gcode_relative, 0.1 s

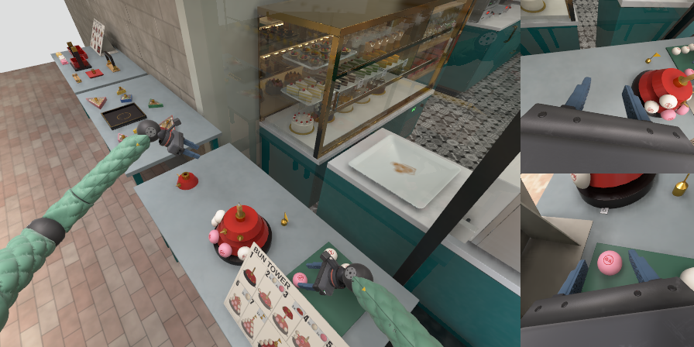R 759 -161 74, -3 74 -68, 100 6 1, 72. L 916 460 289, 54 -54 -64, -71 -71 0, 56. Base. Camera 313 -254 998, 61 39 -69, 53 -85 -1

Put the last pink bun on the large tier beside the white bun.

T1 G91 G1 X-0.4 Y0.2 Z-1.9 A0.2 B0.3 C-0.2 S72.3
